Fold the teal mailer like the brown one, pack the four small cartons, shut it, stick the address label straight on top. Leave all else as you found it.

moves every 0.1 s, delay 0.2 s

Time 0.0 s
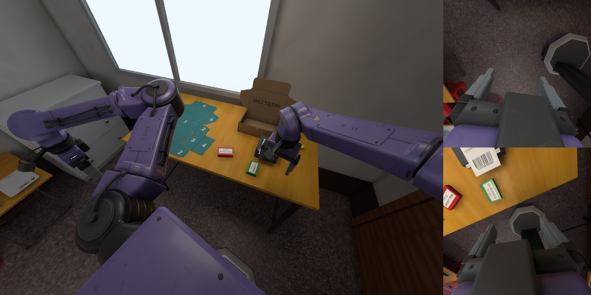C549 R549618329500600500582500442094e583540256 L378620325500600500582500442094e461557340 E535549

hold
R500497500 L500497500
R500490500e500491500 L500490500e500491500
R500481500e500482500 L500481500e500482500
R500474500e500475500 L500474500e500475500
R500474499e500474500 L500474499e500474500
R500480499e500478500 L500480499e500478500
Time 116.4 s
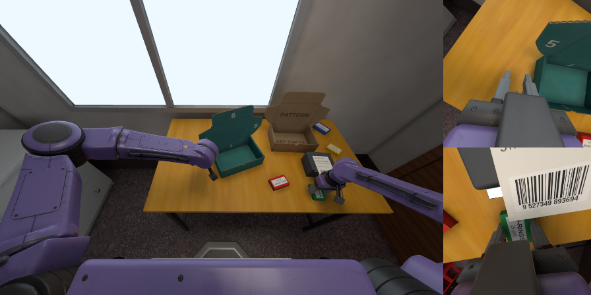C552 R613674317500600500600500495052e633574249 L475643346480584550593500537029e409567303 E500552

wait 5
R487481502
R473464504
R455457508
R444462509e495481523
R438470515e489469541
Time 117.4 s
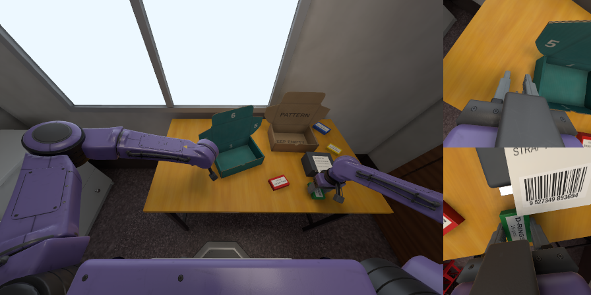C552 R609669318500600500600500495051e633575247 L475643346480584550593500537029e408567303 E500552

R438476522e481465553
R440482532499498500500e471465564
R442486540500495500500 L500500500
R444490547500492501500
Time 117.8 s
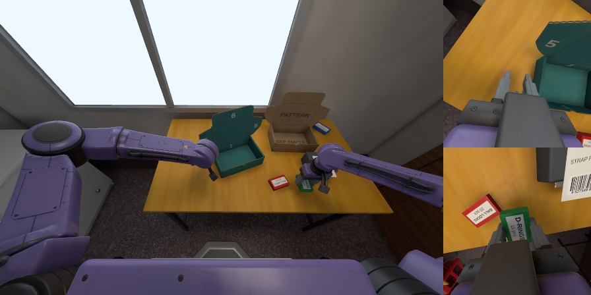C552 R590657323501600500600499495051e630566258 L475643346480584550593500537029e409567303 E500552

R445491550500489501500
R445492551500488501500
R445492551501487501500e451501548
R444493551501487501500e451508543
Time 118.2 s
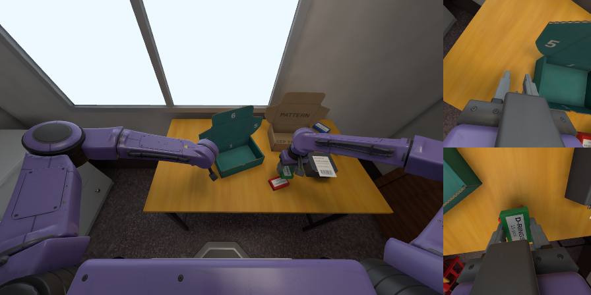C552 R571653337501600499600499502051e616557280 L475643346480584550593500537029e409567303 E500552

R444495549501486501500
R442497547501486501500
R442498544501486501500
R449499536501487501500
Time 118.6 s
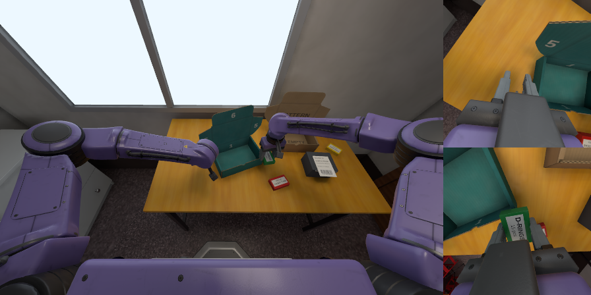C552 R552651354501600499598499518051e599558296 L475642346480584550593500537029e409567303 E500552

R459500527501488501500
R476501516501491501500e477512509
R489500508e491509504
hold
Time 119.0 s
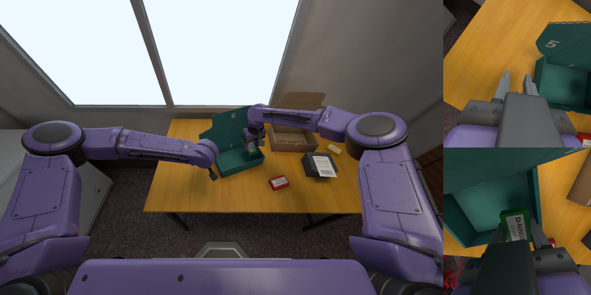C552 R535650367500600499594500533051e582563305 L475643346480584550593500537029e409567303 E500552

hold
hold
hold
R500514502
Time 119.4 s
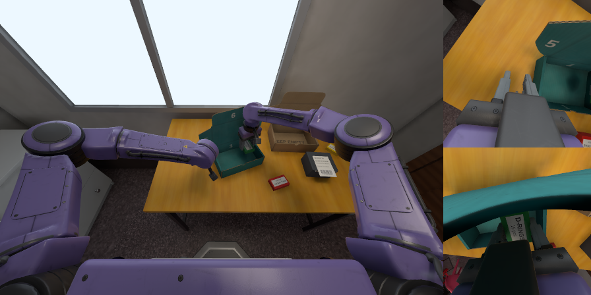C552 R532650369500600500593500537051e579565306 L475643346480584550593500537029e409567303 E500552

R500527503
R500538503
R499539504
R499539503
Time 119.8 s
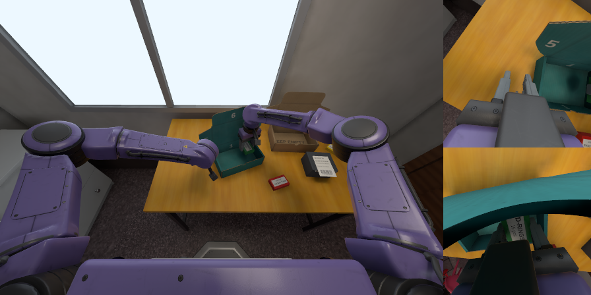C552 R532654369500600500593500537051e578567307 L475642346480584550593500537029e409567303 E500552

R499537502
R500529501e493521501
R500520501
hold
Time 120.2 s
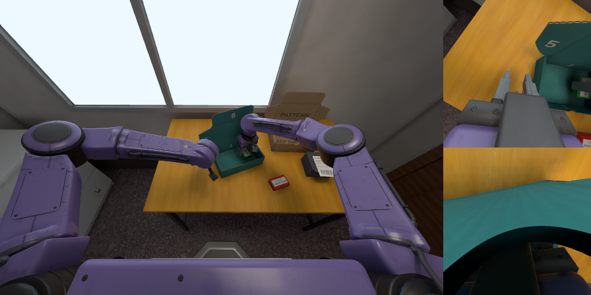C552 R531668370500600500593500537051e574575308 L475643346480584550593500537029e409567303 E500552

R500504500500500499513
hold
hold
hold
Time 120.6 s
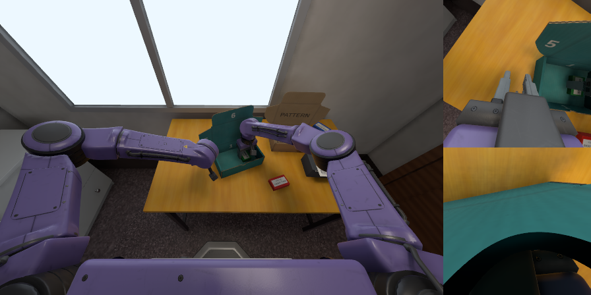C552 R531673371500600500593500537051e572579308 L475643346480584550593500537029e409567303 E500552

hold
hold
R501476500
R502452498500499501503
R507435493501492501500e528458494
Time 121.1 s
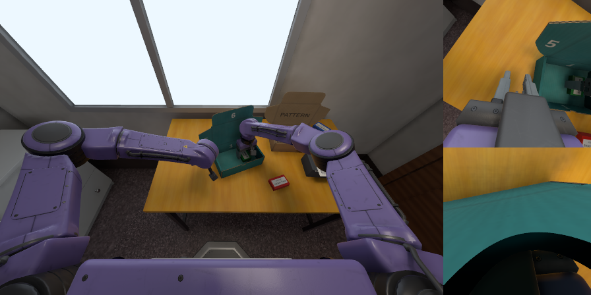C552 R531673371501600500593500537064e572579308 L475643346480584550593500537029e409567303 E500552

R513436484500483500506e536460488
R525450472500471500500e548467481
R537466461499462500505e558478474
R545482453499457500500
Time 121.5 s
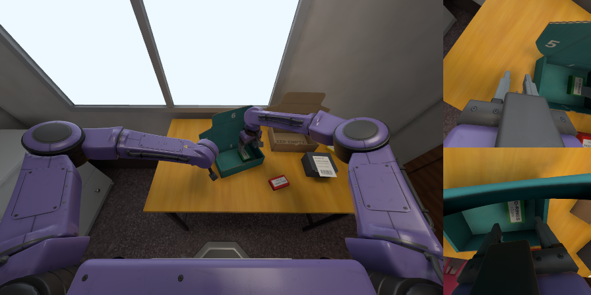C552 R534653368500600501588500547073e580567307 L475643346480584550593500537029e409567303 E500552

R548492449499455500506
R549499448499454500500
R549503447499454499500e556507454
R548510448499454499500e552514451
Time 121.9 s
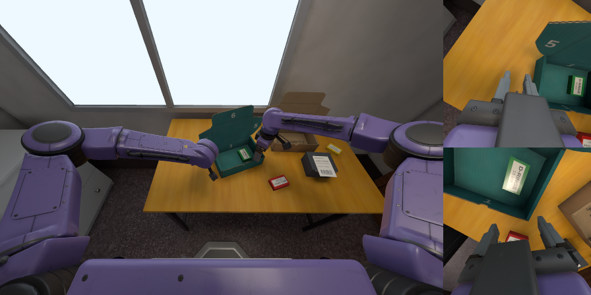C552 R549646352500600501555499584084e600561296 L475642346480584550593500537029e409567303 E500552

R546517451499454499500e545521452
R537522460499454500500
R528523470499456500500
R516516482499469499500
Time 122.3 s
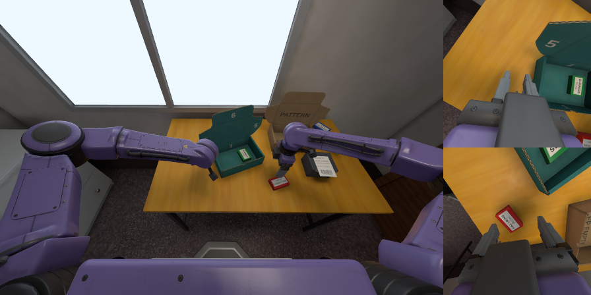C552 R565650336500600501504499600084e618565280 L475642346480584550593500537029e409567303 E500552

hold
R501502498500495500500
R500501499500499500500
hold
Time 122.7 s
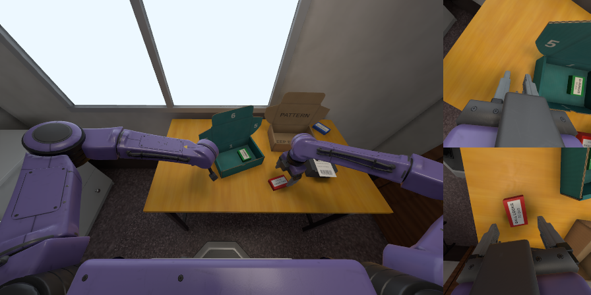C552 R571655330500600500470500595084e624569273 L475643346480584550593500537029e409567303 E500552

R500500500
R500509499500499500497
R499525498500497500500
R500539497
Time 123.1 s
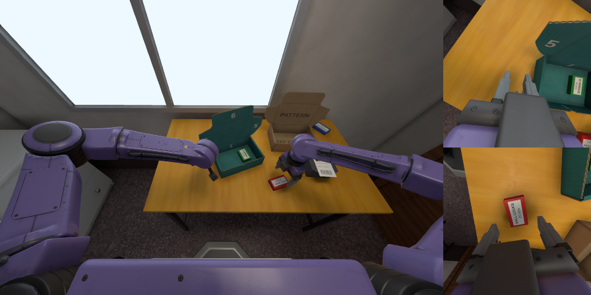C552 R571655329500600500470500595084e624570272 L475643346480584550593500537029e409567303 E500552

R500544498500498500500
R500539499e494514511
R500528500500499500497e496511508
R500517500e497508503
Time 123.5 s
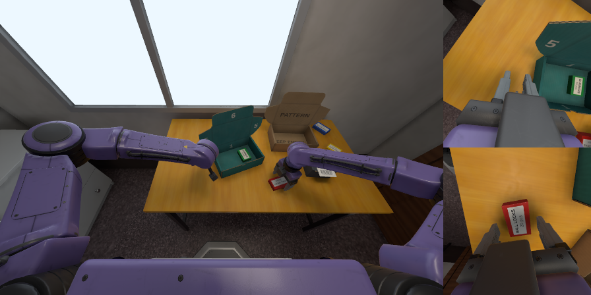C552 R571668329500600500467500594081e623572275 L475643346480584550593500537029e409567303 E500552

R500507500501500500497
hold
R500500500500501500497
R500500500500500500500
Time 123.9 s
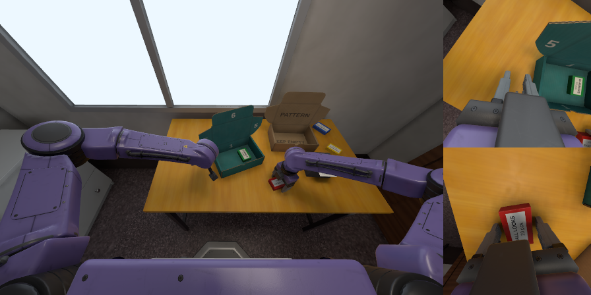C552 R571673329500600500466500594075e621575278 L475642346480584550593500537029e409567303 E500552

R500500500500500500497
hold
R500500500500500500497
hold
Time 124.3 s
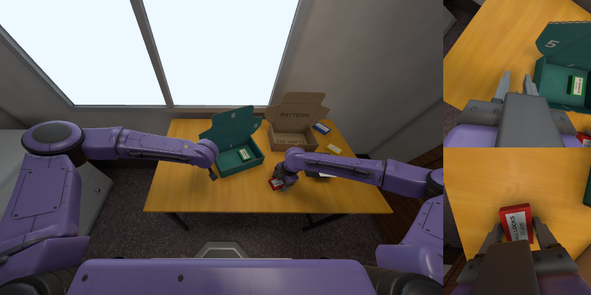C552 R571674329500600500467500594069e621575278 L475643346480584550593500537029e409567303 E500552

R500500500500500500497
hold
R500500500500500500497
hold
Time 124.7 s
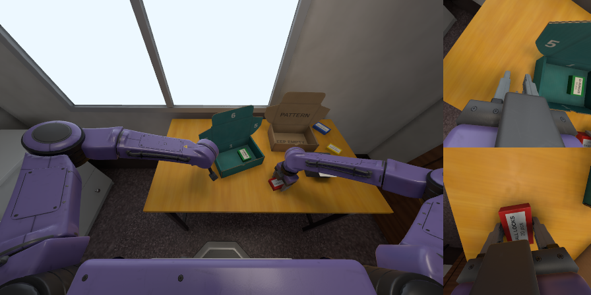C552 R571674329500600500467500594063e621575278 L475643346480584550593500537029e409567303 E500552

R500500500500500500497
hold
R500500500500500500497
hold
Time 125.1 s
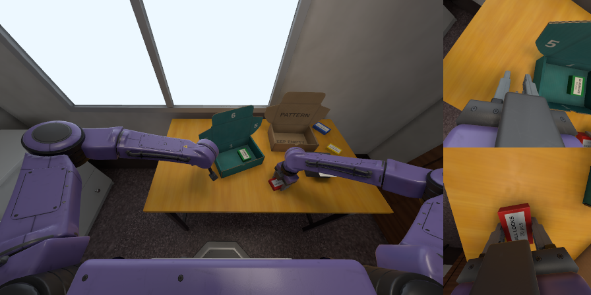C552 R571674329500600500467500594057e621575278 L475643346480584550593500537029e409567303 E500552

R500500500500500500497
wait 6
R496476504
R491453509
R480439520500499500500
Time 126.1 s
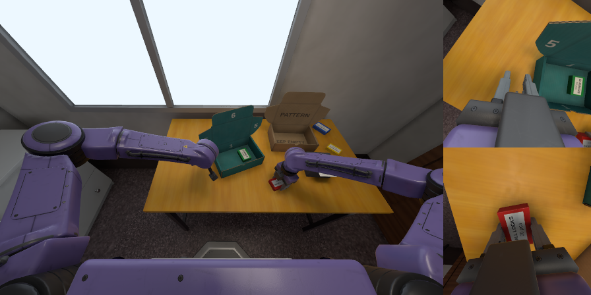C552 R571674329500600500467500594054e621575278 L475643346480584550593500537029e409567303 E500552

R471444530e484481520
R461459541e470484535
R454475549500499500500e459492544
R450488553500499500500
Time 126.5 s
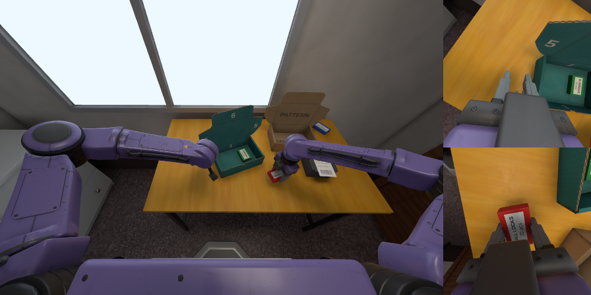C552 R565657335500600500466500594054e619569280 L475642346480584550593500537029e409567303 E500552

R448495555
R447498555500499500500
R448499554
R455500546501498501500e444515527
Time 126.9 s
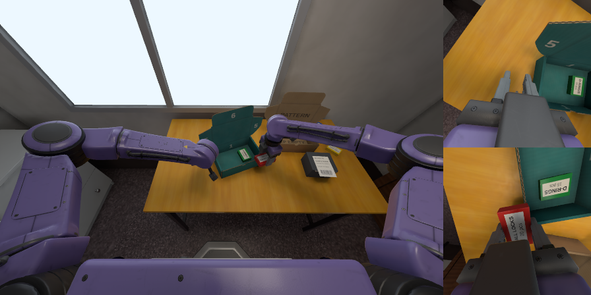C552 R550651352500600499465501594054e604567295 L475643346480584550593500537029e409567303 E500552

R466500536
R480501521
hold
hold
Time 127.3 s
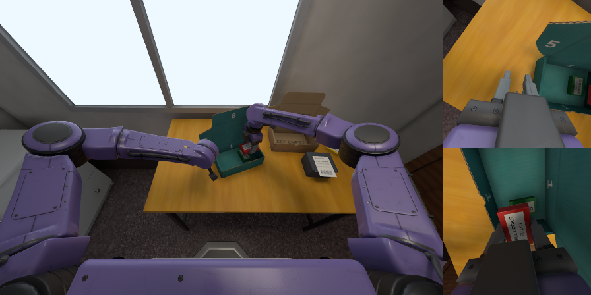C552 R535651367500600499464501593054e584571305 L475643346480584550593500537029e409567303 E500552

hold
hold
hold
hold
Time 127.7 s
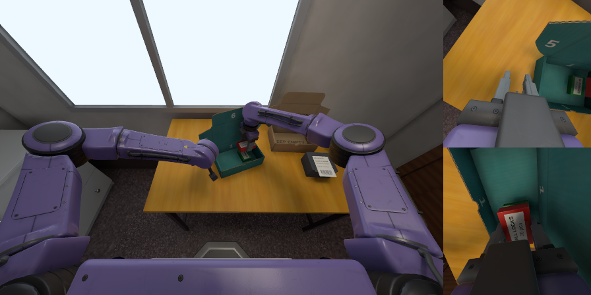C552 R531651371500600500463500593054e580572307 L475643346480584550593500537029e409567303 E500552

R501514500
R500529500
R500541499
R500542499
R500532499
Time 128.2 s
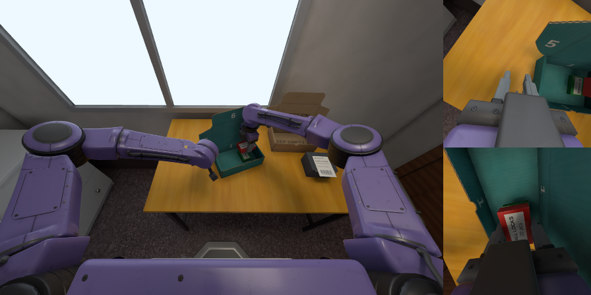C552 R532655371500600500463500593054e580574307 L475643346480584550593500537029e409567303 E500552

R500520500
R500509500e499509500
R500504499500500500513
hold
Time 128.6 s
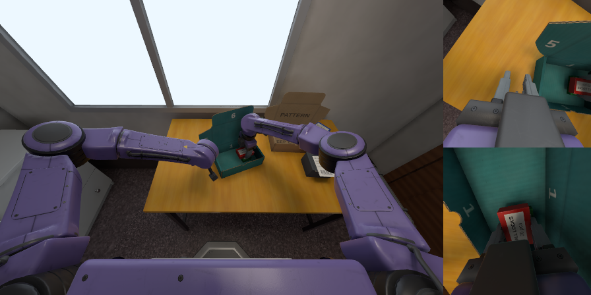C552 R531667370500600500463500593054e577580307 L475643346480584550593500537029e409567303 E500552

hold
hold
hold
hold
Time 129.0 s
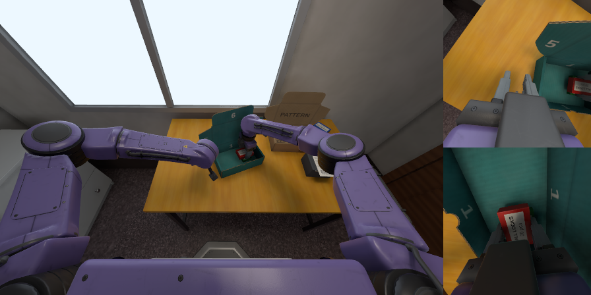C552 R531667370500600500463500593054e577581307 L475642346480584550593500537029e409567303 E500552

hold
hold
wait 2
R501482500 L482496494500500500508e482498491
R502463499500502500503 L464492488500500500516e463496480
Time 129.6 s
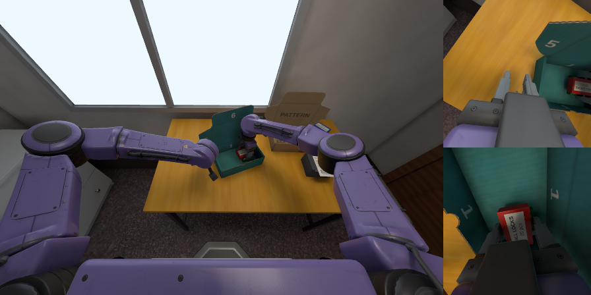C552 R531667370500600500463500593067e577581307 L475642346480584550593500537029e409567303 E500552

R506449496501512500500 L449488484e450497470
R511449491500524499505 L445487482e449498464
R523458485500537499500 L445487482e448499458
R534470479499547500505 L448488483e452501455
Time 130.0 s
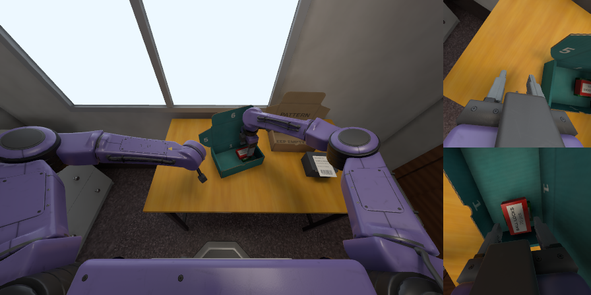C552 R533656370500600501470499595075e580575307 L463640342480584550593500537045e399566298 E500552

R543483474499552500500 L456490485
R546491471499554501504 L466492488
R547496470499555500500e539481473 L479495493
R547499470500555500500e538484471
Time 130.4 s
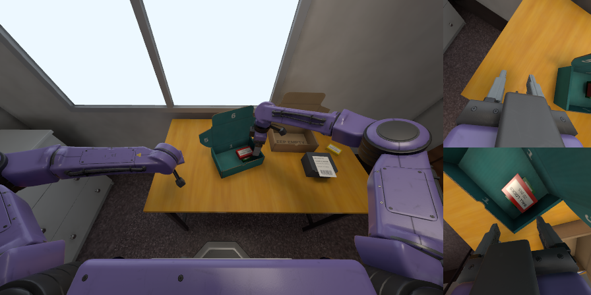C552 R544646363500600501523499597084e592564302 L446636337481584550593500537045e382567283 E500552

R548501470499555500500e535486470
R547501471499555500500e533487469
R540501475499555500500e526489473
R530500480499552500500e518491479
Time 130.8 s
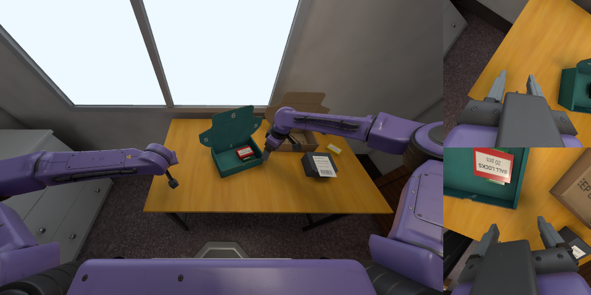C552 R560645353500600501577499564084e605557292 L442635336480584550593500537045e378567277 E500552

R518501488499537500500
hold
hold
hold
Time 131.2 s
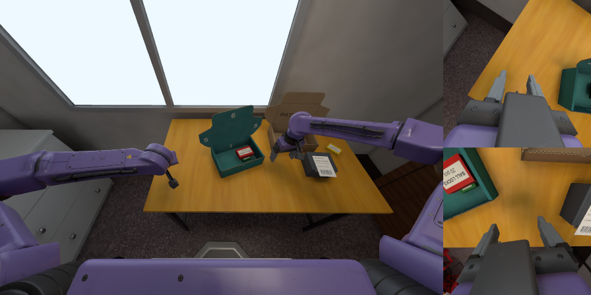C552 R570645347500600500599500514084e612554284 L442635336480584550593500537045e378567278 E500552

hold
hold
B497500497
B489500486
B476501469
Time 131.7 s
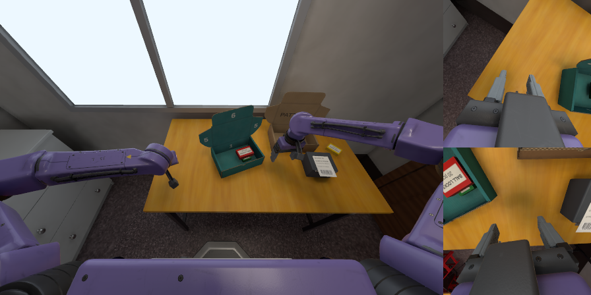C552 R570645347500600500599500512084e612554284 L442635336480584550593500537045e378567278 E500552

R502498496501500500500 L502498497 B464502453
B455502442
B449503435
R500499498 L500499499 B445504429
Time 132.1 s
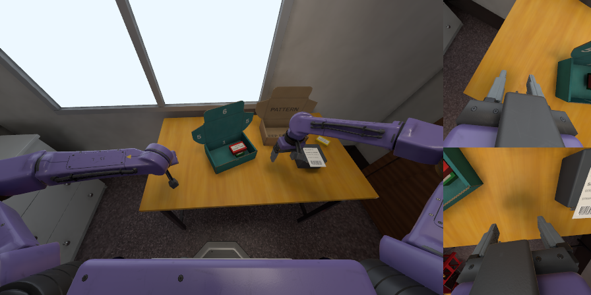C553 R570645346500600499599500512084e613554282 L442636335480584550593500537045e379567276 E500552

B444504428
B447503434
B454503442
R499500501 B463502452
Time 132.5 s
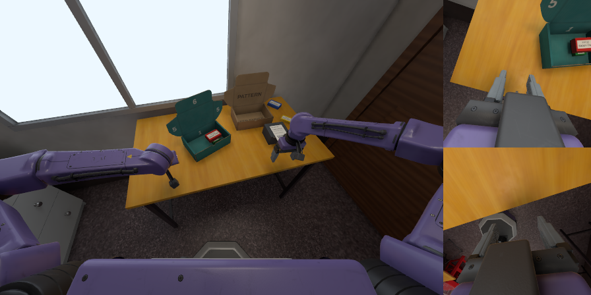C552 R570645346500600500599500512084e613554283 L443635336480584550593500537045e378567278 E500552

B473501466
L498502503 B485501483
R498501503 B497500493
R498501503 L497502502 B509500493
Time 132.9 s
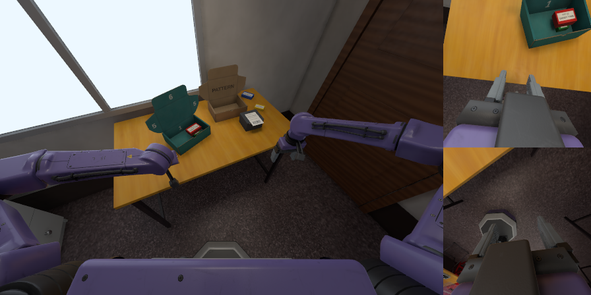C552 R570645347500600501599500512084e613554282 L442635336480584550593500537045e379567279 E500552

B518500484
L500501502 B527500474
B536499466
L502500501 B544499460
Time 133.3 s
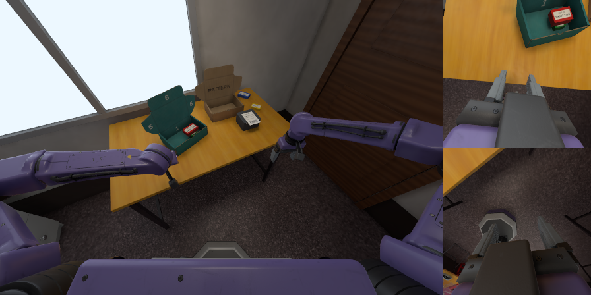C552 R570645347500600501599500512084e613554285 L442635336480584551593500537045e379567281 E500552

L502501502 B550498454
R501501501 B556498450
B562497445
L501500501 B566497443
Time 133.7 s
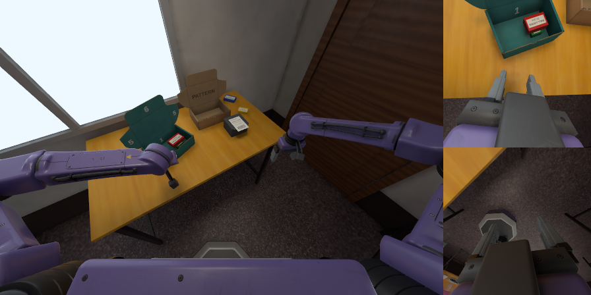C552 R570645347500600500599500512084e613554284 L442635336480584550593500537045e378567278 E500552

B569496439
B571496438
B572496438
B570496440
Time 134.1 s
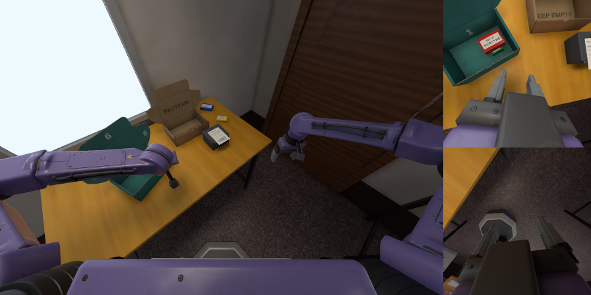C552 R570645346500600500599500512084e613554284 L443635336480584550593500537045e379567278 E500552

B568496441
B565496444
B560496449
B554497455
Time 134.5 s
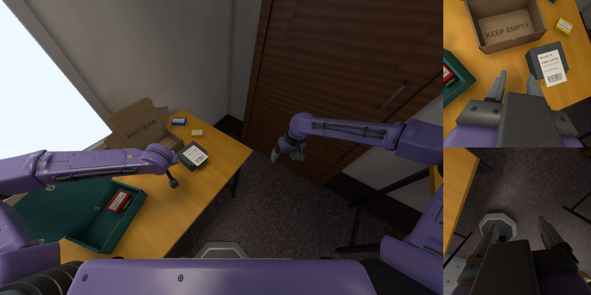C552 R570645346500600500599500512084e613554283 L443635336480584550593500537045e379567277 E500552

B548497462
B541498467
B533498473
R499499499 B524499482
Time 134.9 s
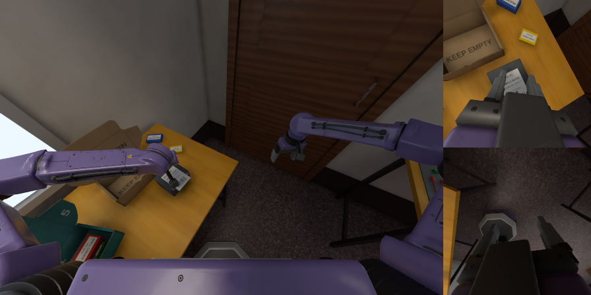C552 R570645346500600500599500512084e613554283 L442635336480584550593500537045e379567281 E500552

L499499497 B514499490
L498499497
B500499502
B499499508
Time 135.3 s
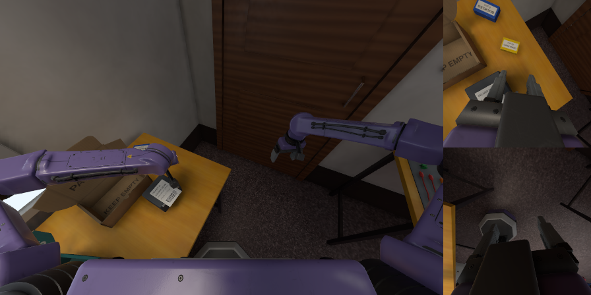C552 R570645346500600500599500512084e612554283 L442635335480584550593500537045e378566277 E500552

B499499515
B499499523
R499500501 B499499530
R498499500 B499499536
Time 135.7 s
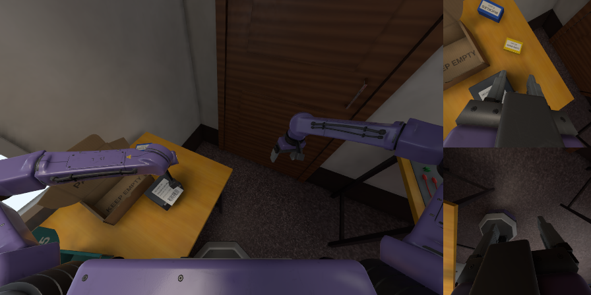C552 R570645347500600500599500512084e612554285 L442635336480584550593500537045e378567277 E500552

R498499500 L499499499 B499499542
L499499499 B498499548
B498499553
B498499558
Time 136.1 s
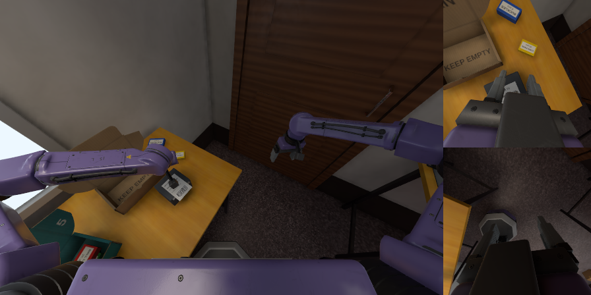C552 R570645347500600500599500512084e612553284 L442635336480584550593500537045e378567278 E500552

B498499563
R499500500 B498499568
L499500499 B498499572
B498499575
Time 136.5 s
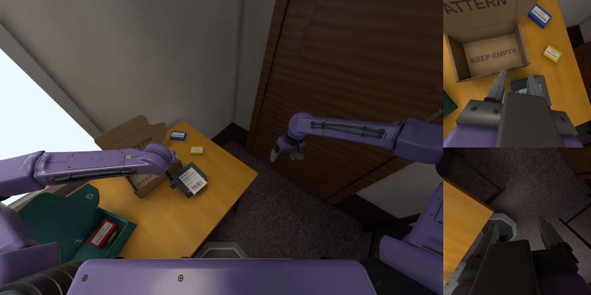C552 R570645347500600500599500512084e612553284 L442635336480584550593500537045e378567277 E500552

B497499578
B497499581
B497499583
R500499500 B498499584
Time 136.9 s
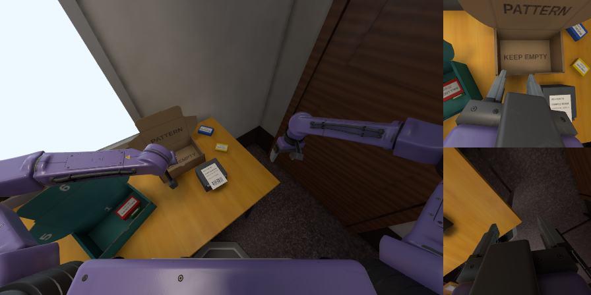C552 R569645347500600500599500512084e610553287 L442635335480584550593500537045e376567273 E500552

L500500500 B498499585
B498498586
B497498587
B497498586
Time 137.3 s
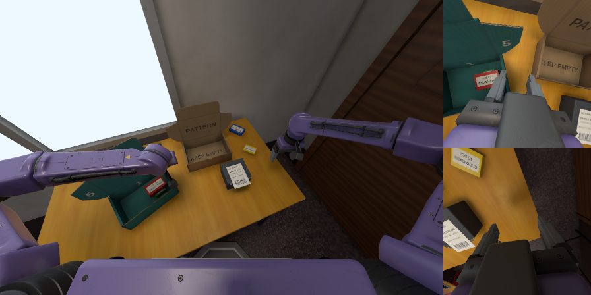C552 R569645347500600500599500512084e612553284 L442635335480584550593500537045e378567277 E500552

B498498584
B498498582
B498498581
B498498578
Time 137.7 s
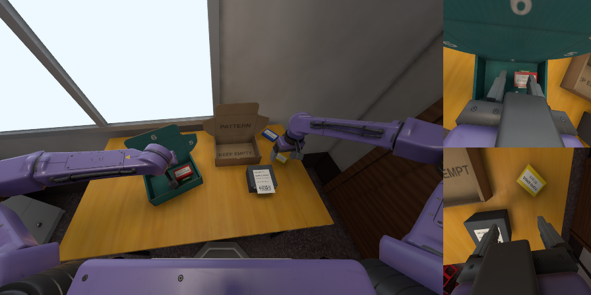C552 R570645347500600500599500512084e610553287 L442635336480584550593500537045e376567273 E500552

B499498574
B499498572
B499498568
B498498564
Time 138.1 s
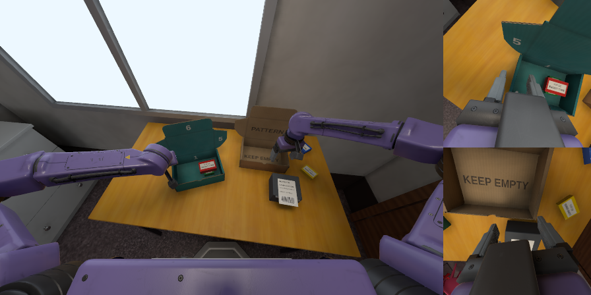C552 R570645347500600500599500512084e612553284 L442635336480584550593500537045e378567277 E500552

B498498558
B499498553
R501500499 L501500500 B499498547
B499498543
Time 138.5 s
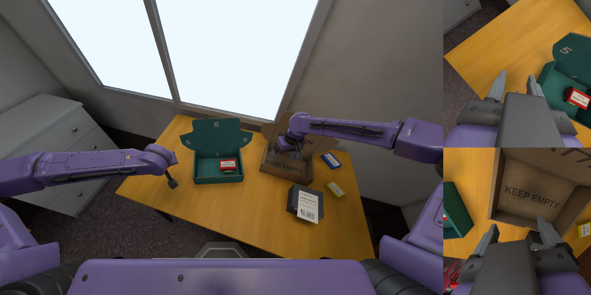C552 R569645347500600500599500512084e612553284 L442635335480584550593500537045e378567277 E500552

B499498537
B500498530
B500498523
R501500500 B499498517
